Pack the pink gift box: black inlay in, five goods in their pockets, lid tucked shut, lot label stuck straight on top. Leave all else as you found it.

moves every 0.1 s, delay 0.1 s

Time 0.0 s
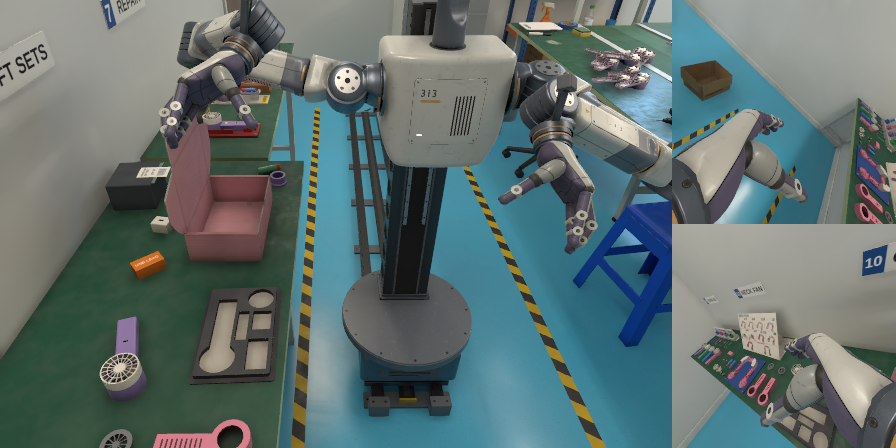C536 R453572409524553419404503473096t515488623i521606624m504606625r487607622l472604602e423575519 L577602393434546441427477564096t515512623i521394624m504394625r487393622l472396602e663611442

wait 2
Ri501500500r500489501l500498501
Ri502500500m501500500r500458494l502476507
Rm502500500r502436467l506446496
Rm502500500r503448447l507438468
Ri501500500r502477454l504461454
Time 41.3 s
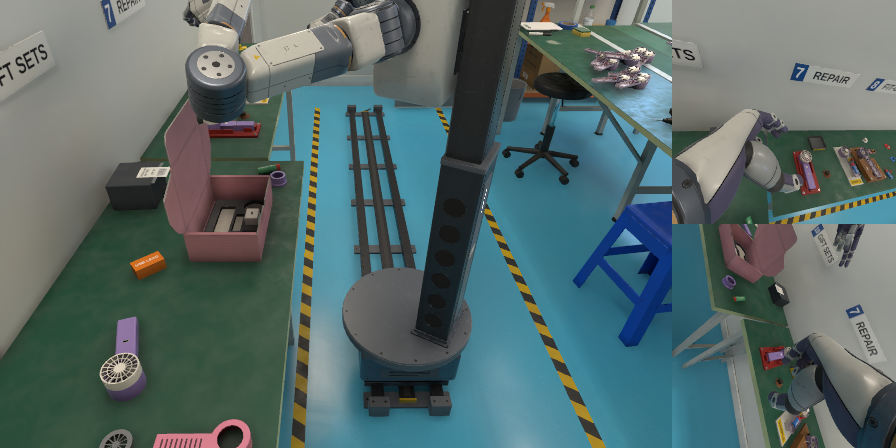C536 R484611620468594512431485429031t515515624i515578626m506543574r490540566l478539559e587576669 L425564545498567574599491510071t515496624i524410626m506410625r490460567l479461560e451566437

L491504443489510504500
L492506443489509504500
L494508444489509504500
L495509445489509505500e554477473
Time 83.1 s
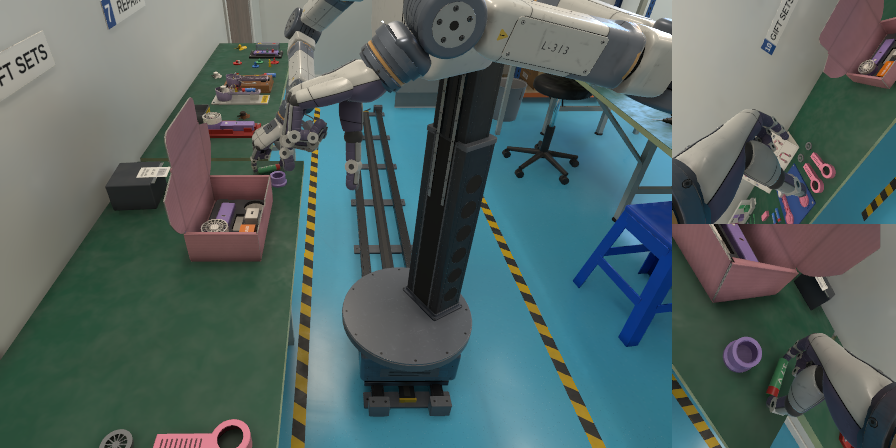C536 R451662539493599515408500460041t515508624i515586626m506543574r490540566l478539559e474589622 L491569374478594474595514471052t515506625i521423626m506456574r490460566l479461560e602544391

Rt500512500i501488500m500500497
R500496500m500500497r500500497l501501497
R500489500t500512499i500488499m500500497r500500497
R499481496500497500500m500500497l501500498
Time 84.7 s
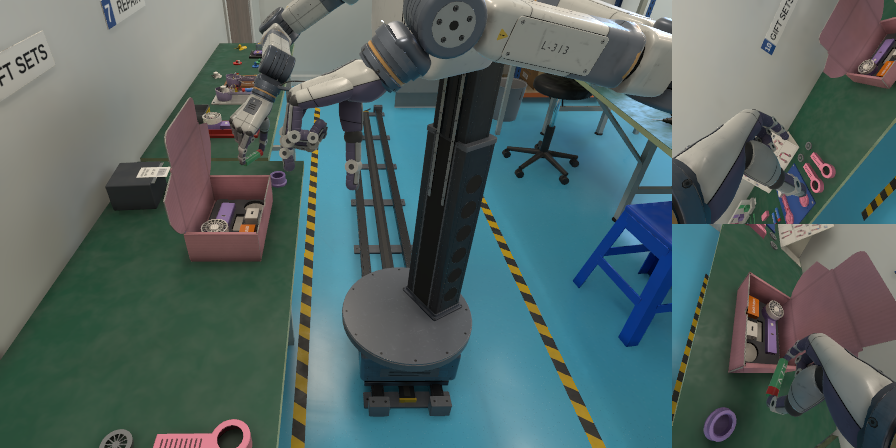C536 R446634505485599508453500412040t515510624i515585625m506545563r490542556l478542551e457586605 L491569374478594474595514471052t515506625i521423626m506456574r490460566l479461560e602544391

R490504455499480500500e483499465
R490510455500481500500
R491516456500481500500
R492517461499483500500
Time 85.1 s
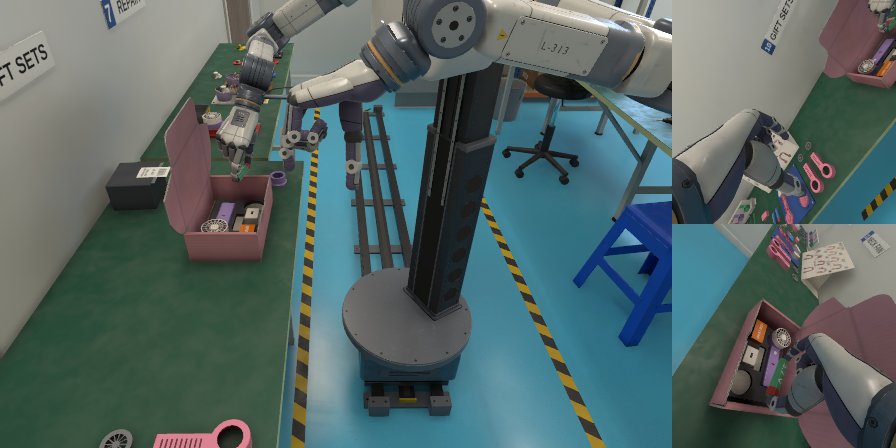C536 R443635488484599504476500403040t515510624i515585625m506545563r489543556l478542551e450587591 L491569374478594474595514471052t515506625i521423626m506456574r490460566l479461560e602544391

R494516470499486500500
R496511482499492500500
hold
R499501499
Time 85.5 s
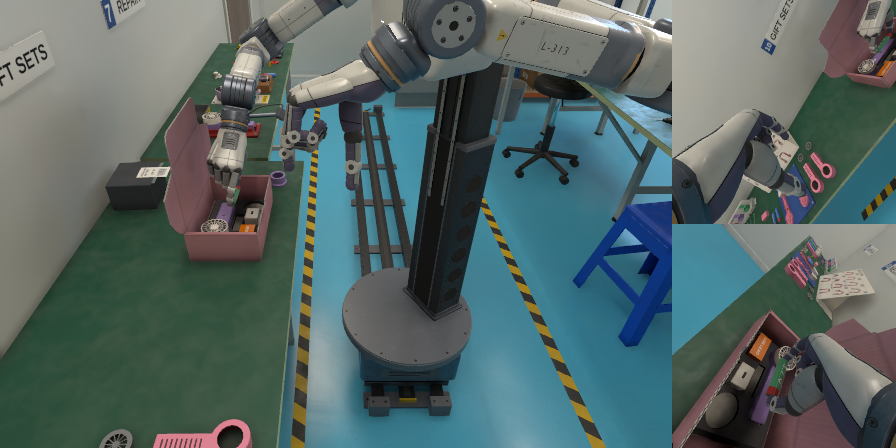C536 R440642473484599500498500400040t515510624i515585625m506545563r489543556l478542551e448587579 L491569374478594474595514471052t515506625i521423626m506456574r490460566l479461560e602544391

hold
hold
R502510500500499501500
R502520501
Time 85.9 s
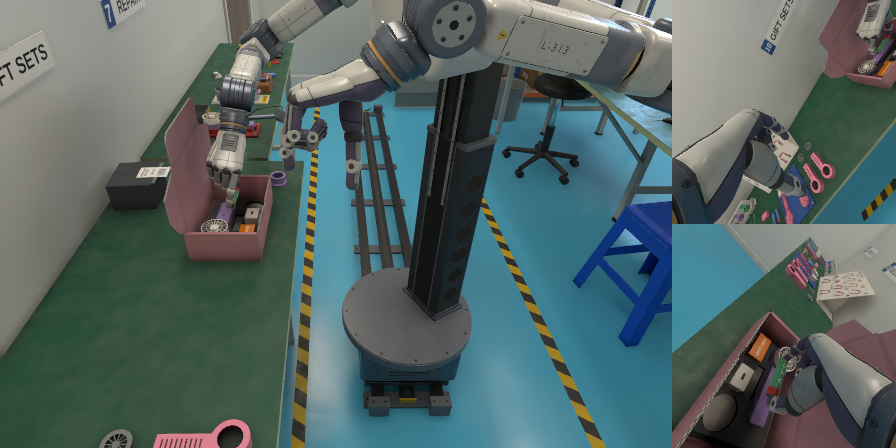C536 R440642473484599500499499400040t515510624i515585625m506545563r489543556l478542551e448588579 L491569374478594474595514471052t515506625i521423626m506456574r490460566l479461560e602544391

R502528501
R501527500
R501521500
R500514500
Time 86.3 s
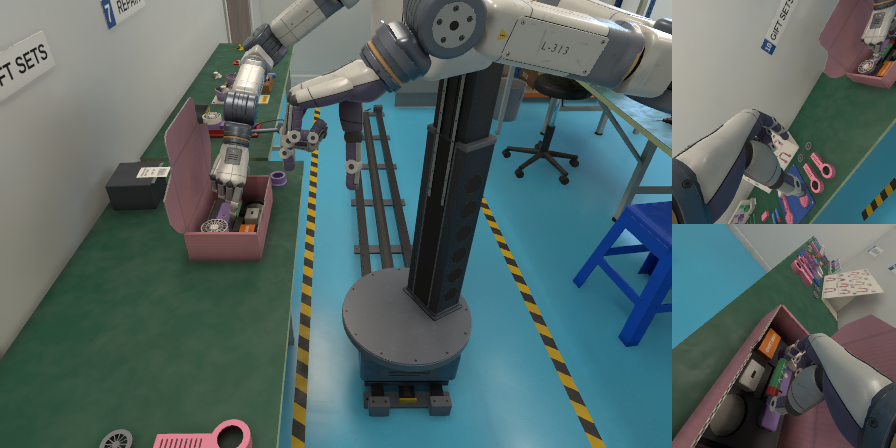C536 R440650473483599500499500400040t515510624i515585625m506545563r489543556l478542551e451591578 L491569374478594474595514471052t515506625i521423626m506456574r490460566l479461560e602544391

R500509500
R500509500
R500509500
R500508500
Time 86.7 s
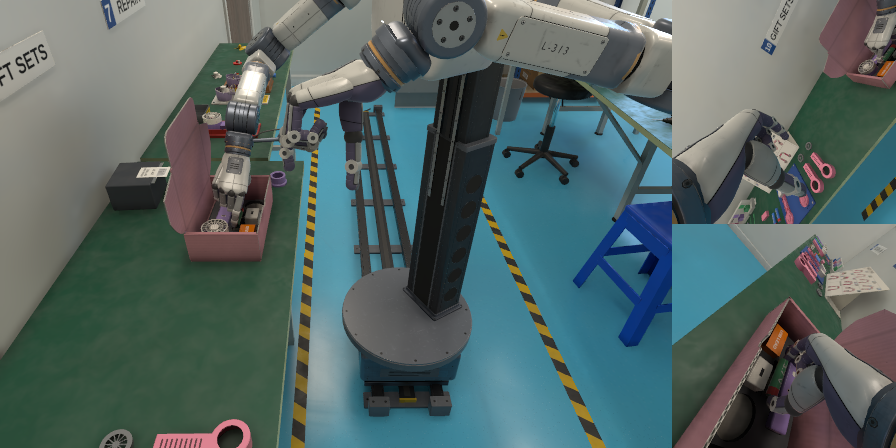C536 R440657473483598500499500400040t515510624i515585625m506545563r489543556l478542551e452593577 L491569374478594474595514471052t515506625i521423626m506456574r490460566l479461560e602544391

hold
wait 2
Rt500509500i501491500
Rt500503500i500497500
Rt500499500i500501500
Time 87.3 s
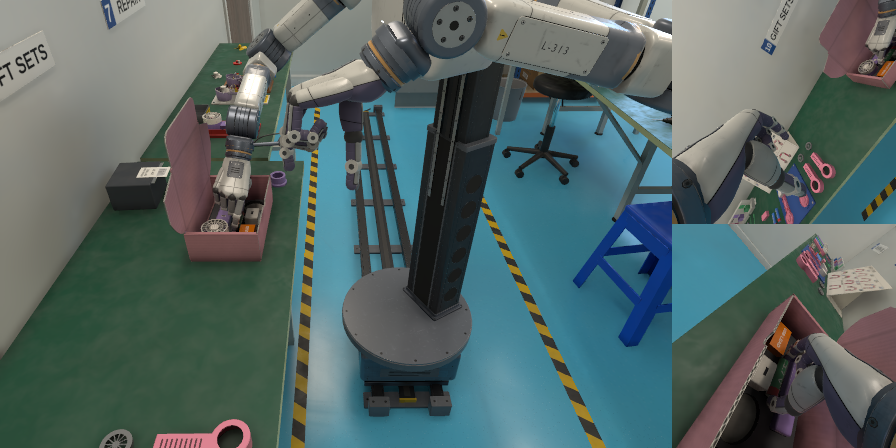C536 R440659473483598500499500400041t514509624i515585625m506545563r489543556l478542551e452594577 L491569374478594474595514471052t515506625i521423626m506456574r490460566l479461560e602544391

Rt500497500i500503500
Rt500495500i500505500
Rt500496500
Ri500502500m500499504r500498504l500499503
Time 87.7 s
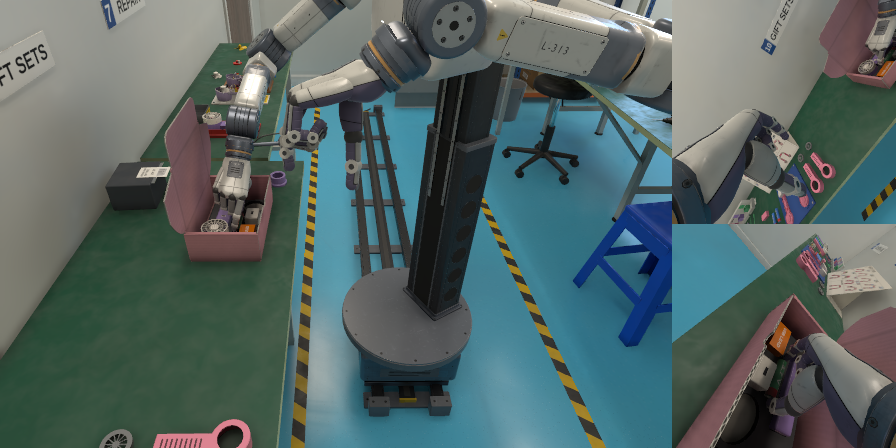C536 R440659473483598500499500400046t514505624i515589625m506545563r489543556l478542551e452594577 L491569374478594474595514471052t515506625i521423626m506456574r490460566l479461560e602544391

R500501500m500498507r500499504
Rm500499508r500498507l501498506
Rm500500507r500500504l501499503
R500499500m500500505r500500504l500500503
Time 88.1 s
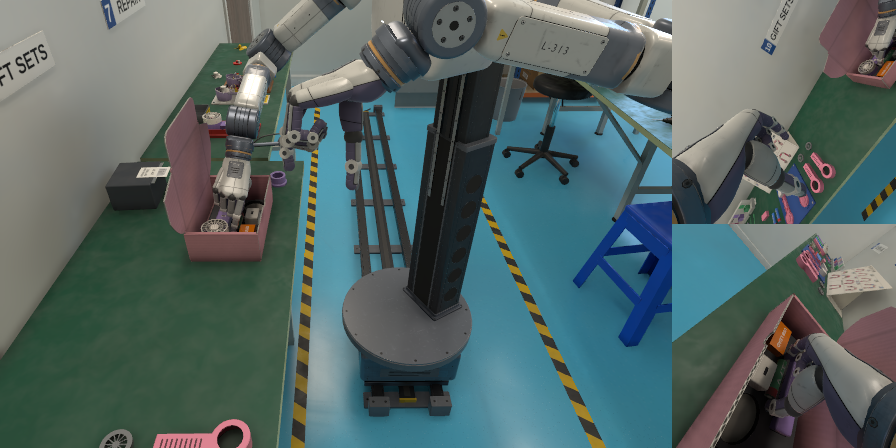C536 R440659473483598500499500400048t514504624i515590625m506544570r490541561l478540555e452594577 L491569374478594474595514471052t515506625i521423626m506456574r490460566l479461560e602544391

R500494500r500500502l500500502
R500487500r500500502
R500479500r500500502
R500475500l501500501
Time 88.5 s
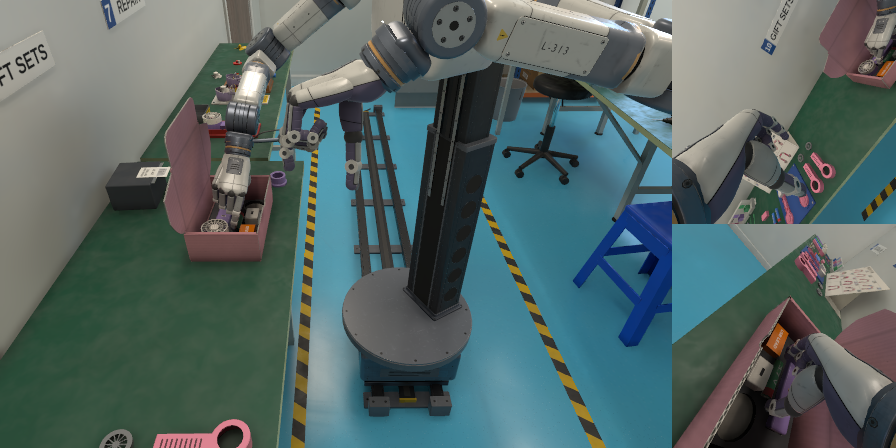C536 R440656473483598500499499400048t514504624i515590625m506543574r490541564l478540558e452593577 L491569374478594474595514471052t515506625i521423626m506456574r490460566l479461560e602544391

R500476500r500499501
R500482500501500500500
R500490500r500499501l500499501
hold
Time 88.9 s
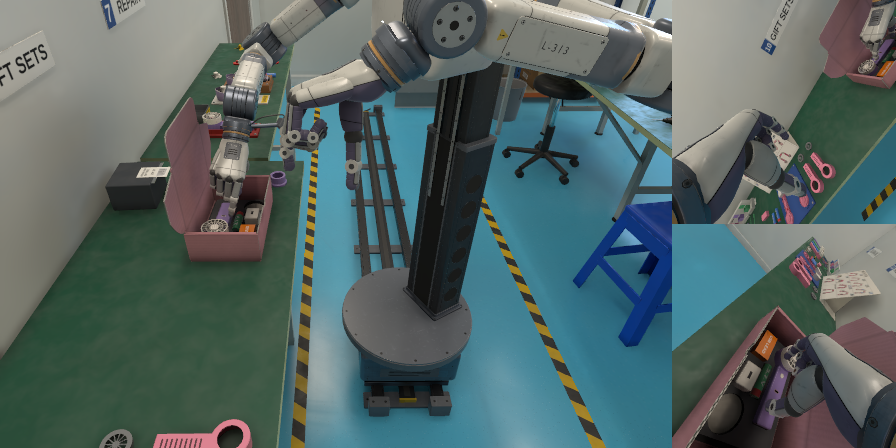C536 R440647473482598500499500400048t514504624i515590625m506543574r490540565l479540559e450590578 L491569374478594474595514471052t515506625i521423626m506456574r490460566l479461560e602544391

hold
R504493505498502498500t501506500i501494500
R509486511497505495500t501512500i501488500e500495516
R512479523496508492500i500488500
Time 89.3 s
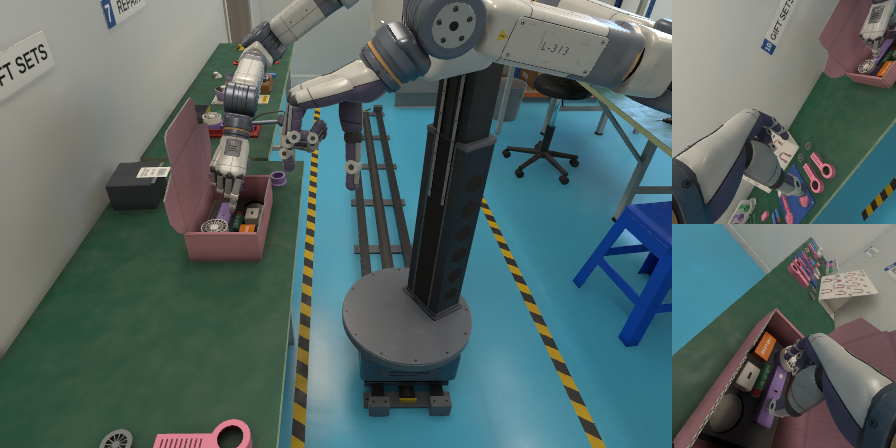C536 R441645474484599499497499400044t515506624i515587625m506543574r490540566l478539559e450590579 L491569374478594474595514471052t515506625i521423626m506456574r490460566l479461560e602544391

R513476534495509490500t500511500i500488500
R512478543495510489500t500509500i500488500
R511482547495511488500t500509500i500488500
R511490548496512487500t500509500i500493500
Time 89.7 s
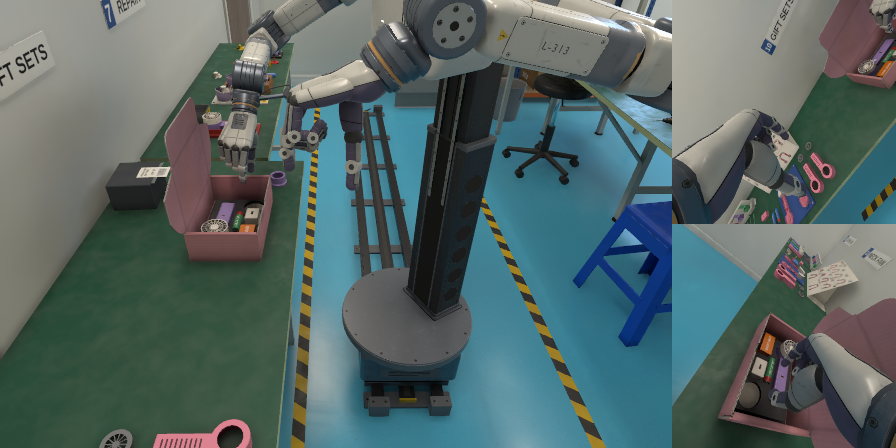C536 R447636488497600493483493402022t515520624i515571626m506543574r490540566l478539559e451586595 L491569374478594474595514471052t515506625i521423626m506456574r490460566l479461560e602544391

R511497548497512487500t500509500i500495500
R510507547498511486500t500501499i500496499
R509516544498511486500t500505498i501490498m500500498r500500498l501501498
R509524539499511487500t500501500i500498500m500500501r501500500l501500500
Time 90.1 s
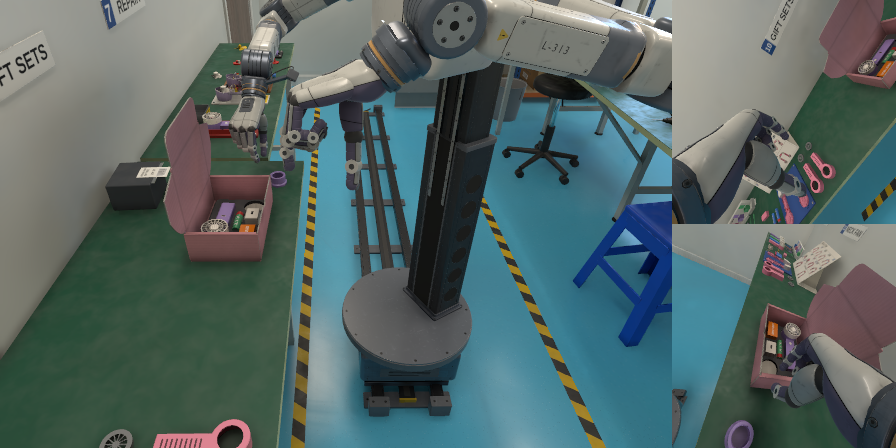C536 R452636507515598488466494406011t515527624i515564625m506543574r490540566l478539559e458578615 L491569374478594474595514471052t515506625i521423626m506456574r490460566l479461560e602544391

R509528532499511488500t500506499i500497499m500500499r500500499l501500500
R506526523500509490500t501508499i501495499m500500497r500500497l500500498
R504520515500506493500t500499500i500501500m500500501r500500501l500500501
R502511506500503496500t500501500i500498500m500500501r500501500l500500501
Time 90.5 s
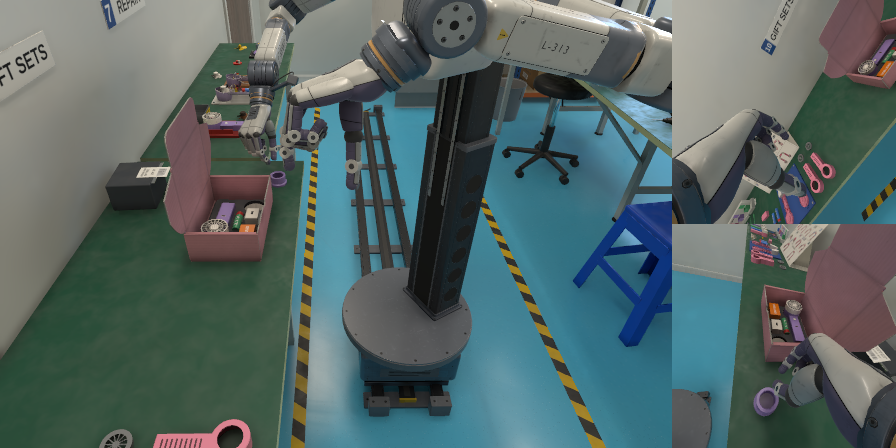C536 R455646519528595484452499412002t516534623i516558624m506543571r490540564l479539558e464573625 L491569374478594474595514471052t515506625i521423626m506456574r490460566l479461560e602544391

R501504502t499496501i499506501r500500502
Ri499504501m500500501
hold
Rt500499501m500500501
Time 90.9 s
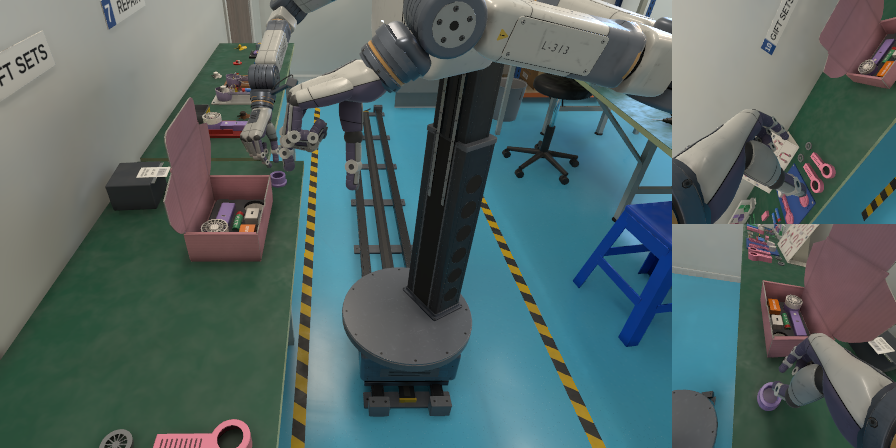C536 R456648520530594483451500413007t515530624i515563625m506543574r490540566l479539559e465573626 L491569374478594474595514471052t515506625i521423626m506456574r490460566l479461560e602544391

R500505500
R500513500
R500521500
R500523500
R499521500
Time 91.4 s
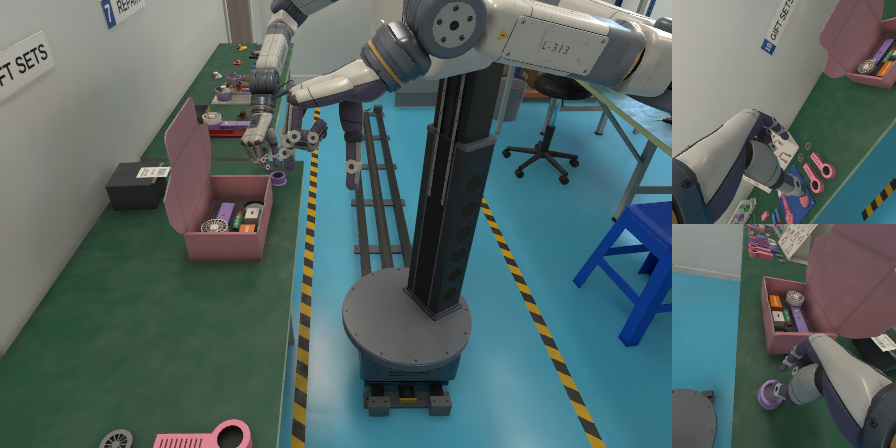C536 R456652520530594483451500413008t515530625i515563625m506543574r490540566l479539559e465575625 L491569374478594474595514471052t515506625i521423626m506456574r490460566l479461560e602544391

R500518500
R500513500
hold
hold
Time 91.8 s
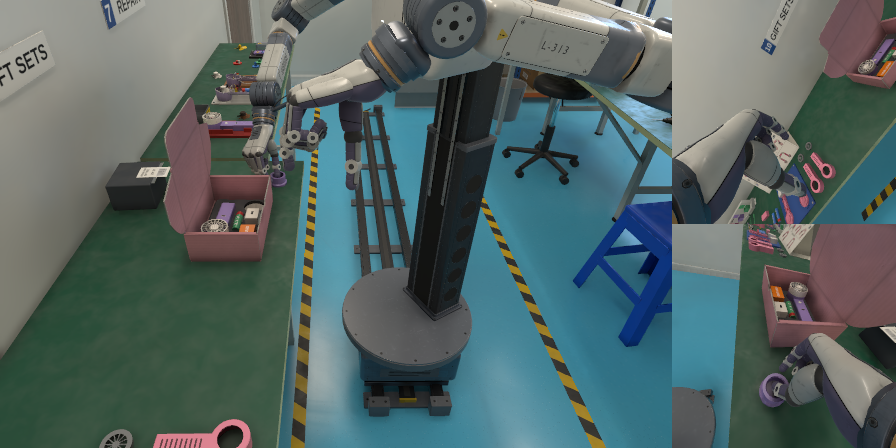C536 R456660520530594483451500413008t515530625i515563625m506543574r490540566l479539559e466579623 L491569374478594474595514471052t515506625i521423626m506456574r490460566l479461560e602544391

hold
Rt500506500i500495500
hold
Rt500506500i501495500
Rt500506500i501495500
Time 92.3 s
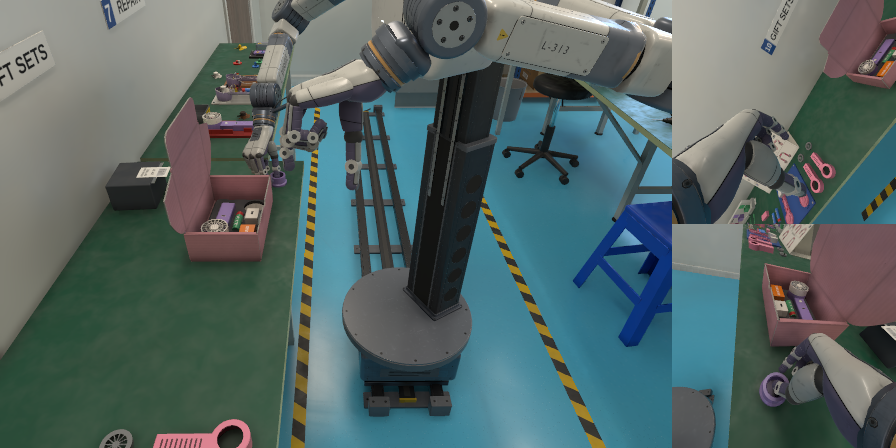C536 R456660520530594483451500413003t515534625i516560626m506543574r490540566l479539559e466579623 L491569374478594474595514471052t515506625i521423626m506456574r490460566l479461560e602544391

Rt500505500i501495500
Rt500505500i501495500
Rt500503499i500497499
Rt501507497i501493497m500500498r500500499l500500499
